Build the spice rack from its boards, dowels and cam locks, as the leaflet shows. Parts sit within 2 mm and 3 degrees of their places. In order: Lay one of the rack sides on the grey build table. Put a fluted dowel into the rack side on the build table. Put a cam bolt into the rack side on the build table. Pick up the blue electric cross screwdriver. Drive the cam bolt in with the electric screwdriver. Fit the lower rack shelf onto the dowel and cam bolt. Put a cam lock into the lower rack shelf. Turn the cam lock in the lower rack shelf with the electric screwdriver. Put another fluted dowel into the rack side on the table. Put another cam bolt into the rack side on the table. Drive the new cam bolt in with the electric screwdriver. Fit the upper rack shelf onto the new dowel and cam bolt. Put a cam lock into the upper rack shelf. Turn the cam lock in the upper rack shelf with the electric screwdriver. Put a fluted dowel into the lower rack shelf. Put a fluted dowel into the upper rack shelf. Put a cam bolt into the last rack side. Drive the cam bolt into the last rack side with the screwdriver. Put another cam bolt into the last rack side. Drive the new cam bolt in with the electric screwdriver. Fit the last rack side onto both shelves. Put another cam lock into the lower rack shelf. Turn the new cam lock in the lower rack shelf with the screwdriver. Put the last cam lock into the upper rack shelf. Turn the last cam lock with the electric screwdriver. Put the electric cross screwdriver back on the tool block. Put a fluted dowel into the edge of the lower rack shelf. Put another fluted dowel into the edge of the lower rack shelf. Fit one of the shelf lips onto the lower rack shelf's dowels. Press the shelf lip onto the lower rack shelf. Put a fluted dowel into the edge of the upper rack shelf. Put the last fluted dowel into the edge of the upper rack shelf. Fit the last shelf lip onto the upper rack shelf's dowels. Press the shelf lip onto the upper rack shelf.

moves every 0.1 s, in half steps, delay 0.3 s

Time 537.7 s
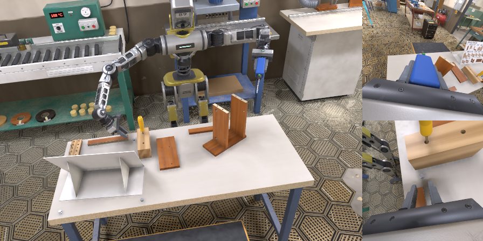C538 R398785590556583507512500401029e379709651 L592697603474541413404500529042e621691719

R518506501
R536512504
R546518507
R548522507
R534526504
R516528501
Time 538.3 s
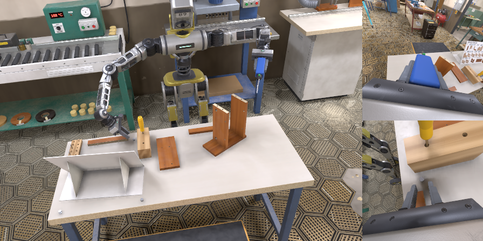C538 R402786591556583507512500401029e379709651 L592697603474541413404500529042e621691719

R506524500
R500518500
R500510500
R500504500
hold
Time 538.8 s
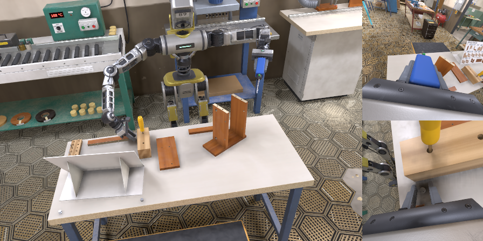C538 R410793591556583507512500401029e381712650 L592697603474541413404500529042e621691719

hold
R498500500500500500471
hold
hold
hold
R500496500
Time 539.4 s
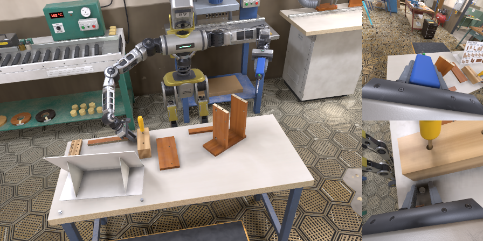C538 R410795591556582507512500401017e381713650 L592697603474541413404500529042e621691719

R500476500
R500450502
R499426514500500502500
R498412528502502504500
R511406545502506506500
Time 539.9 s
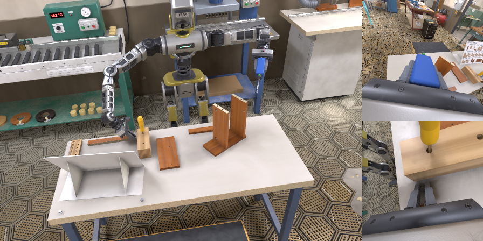C538 R410791591556583507512500401013e380711650 L592697603474541413404500529042e621691719

R531410556501508510500
R559426560501508512500
R581444557499510510500
R597468550500512508500
R608492542498512504500
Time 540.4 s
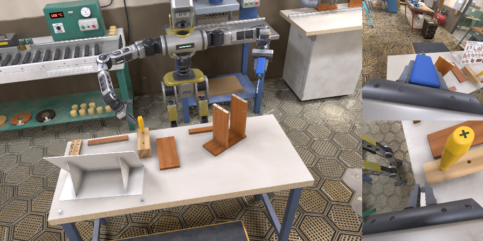C538 R413769600551586505507501400013e369699665 L592697603474541413404500529042e621691719

R613518529498514500500e512504467
R609542516498516496500
R598562498496518492500
R585578485499520486500
R568580476499522484500
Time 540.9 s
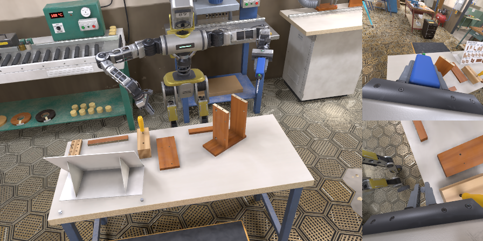C538 R443764613546589497494499400013e368697666 L592697603474541413404500529042e621691719

R548578475499520486500
R529568480499512490500
R513558489
R502542494
R500528498
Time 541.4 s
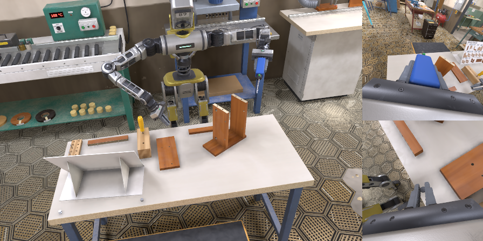C538 R462785609555583488478500403013e377706652 L592697603474541413404500529042e621691719

R498520500
R498516500
R500508500
hold
R498500500
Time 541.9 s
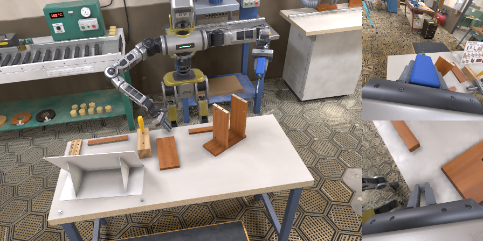C538 R463794608555582487477500403013e381712650 L592697603474541413404500529042e621691719

hold
R498500500500500500516
R500500500
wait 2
R500498500
R500490500e500490496
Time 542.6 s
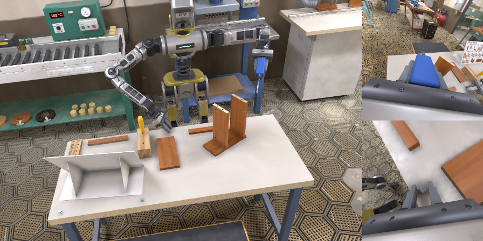C538 R463795607555582487477500403028e381712650 L592697603474541413404500529042e621691719

R500480500
R500466500
R498454500502500504500
R496454502501492518500
R496462502500484534500
R496476500499482546500
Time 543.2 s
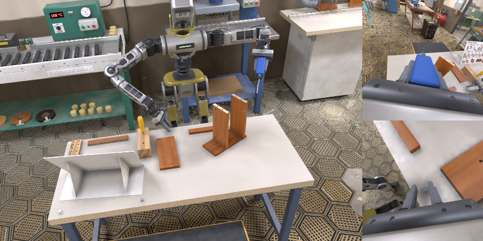C538 R463790607555582486476500403029e380710650 L592697603474541413404500529042e621691719

R496488500499482550500
R496496500499482552500
R498500500501482552500e572484438
R502502500503484552500
R506504502503486552500
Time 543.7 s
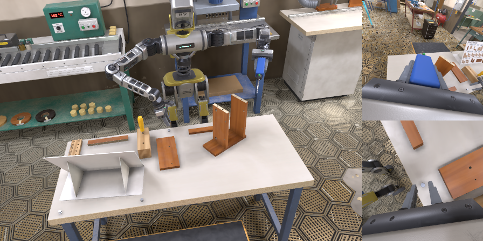C538 R462781608527596492490494401029e386704642 L592697603474541413404500529042e621691719

R508506504505486550500
R510506503507488547500
R506504502504492530500
hold
hold
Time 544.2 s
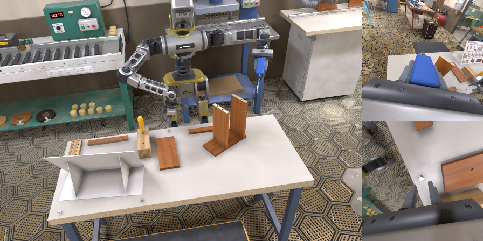C538 R463782608483598495507496400029e409702626 L592697603474541413404500529042e621691719

hold
hold
hold
hold
R494520500500496500495
R488538499500494500500
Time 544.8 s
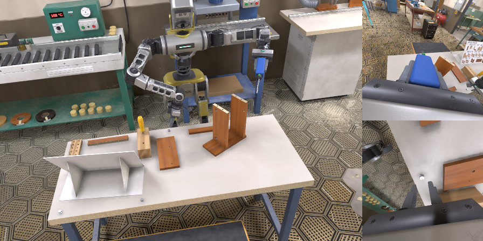C538 R464783608466594496512500401029e417703624 L592697603474541413404500529042e621691719

R484542499500496500500
R486538497500496500500
R490530497
R494520500
R496510500
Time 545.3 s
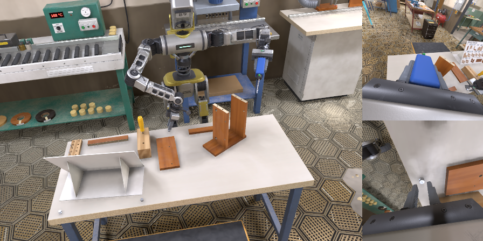C538 R461790608466594495515500401024e417706624 L592697603474541413404500529042e621691719

hold
hold
hold
R500500500500500500476
hold
hold
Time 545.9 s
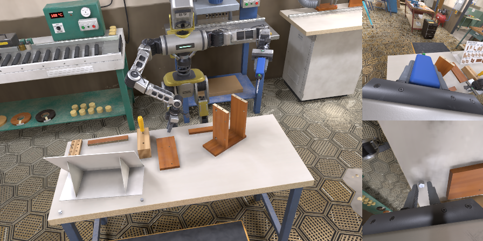C538 R460794607466594495516500401024e417708625 L592697603474541413404500529042e621691719

hold
R500486502
R498464502
R494438502
R484418505
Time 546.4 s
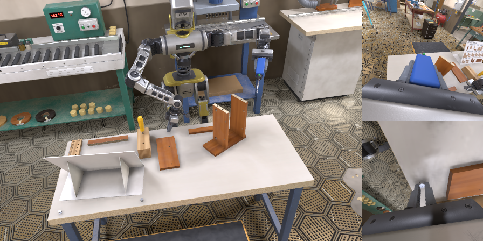C538 R460794608466594495516500401013e417708625 L592697603474541413404500529042e621691719

R465406508
R445406515
R427422520
R415446523e417462549
R419466521
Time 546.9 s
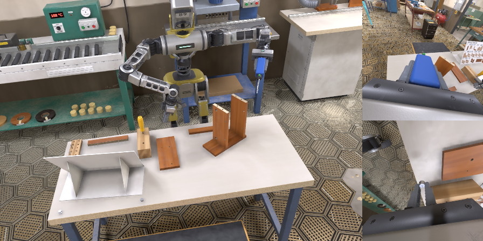C538 R456776608466594494516500401013e409698626 L592697603473541413404500529042e621691719

R435480518
R457490512
R482496505
hold
hold
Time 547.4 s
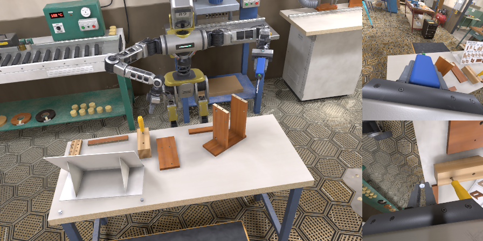C538 R434762614466594494516500401013e388690639 L592697603474541413404500529042e621691719

hold
B503500504
B510500516
B520501533
R502500496 L504500498 B529501548
R504500496 B536502558
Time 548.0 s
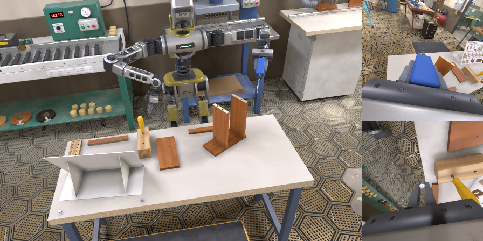C538 R434761614466594494517500401013e387690639 L593696603474541413404500529042e621691720

L502500500 B539502564
B539502564
B535502558
B529502548
B520501534
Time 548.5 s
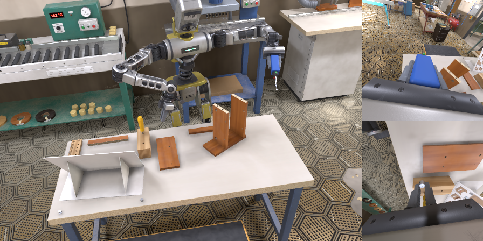C538 R454761593467594489532500405013e407690605 L613696607488541410401500513042e622691728

B510500517
L496496500
R495500502
hold
hold
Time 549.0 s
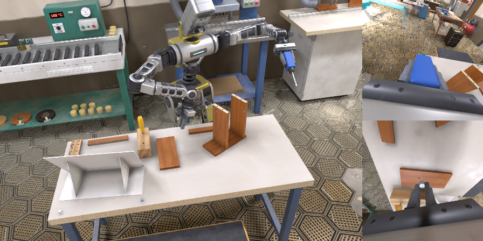C538 R482761572470594483549501413013e429690580 L636697616505541409400500494042e622691736

hold
hold
R518512495514500487500
R538526488529498473500
R548532486535498465500
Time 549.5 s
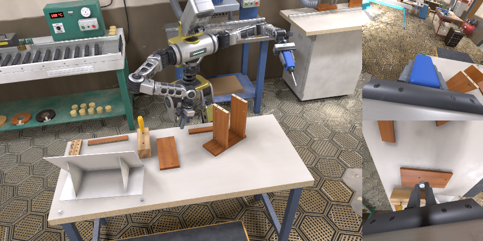C538 R481761573470594483549500413013e428690581 L635697616505541409400500495042e622691735

R551532487536498461500
R555532489535498460500
R557532490533498458500
R557532490532498457500
R556532492532498457500
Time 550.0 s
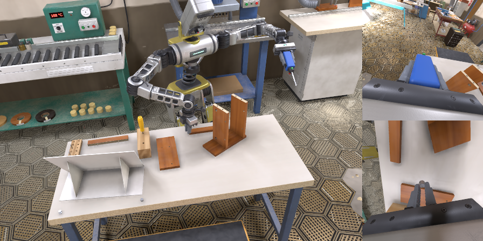C538 R491768570493599508551510415013e427694581 L635697616505541409400500494042e622691735

R554530495530498456500
R550530495528500455500
R547530496526502455500
R546530500525502452500
R542528503523502451500
